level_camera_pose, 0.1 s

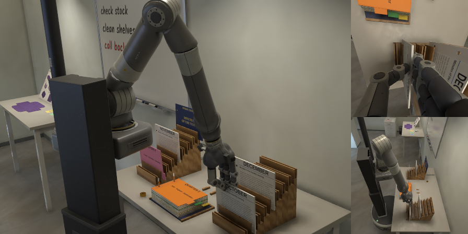R 144 691 1413, 22 96 16, 80 -27 53, 1, tips 0 -11 175, 30 10 189, 0 13 190, -30 11 189. Base. Camera 861, -2 28 96, 100 6 0
R536673603522596516580473553001t500500500i500500500m500500500r500500500 B500500500

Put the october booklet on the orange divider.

R536665603522596516580473554000t500513494i500495499m500493498
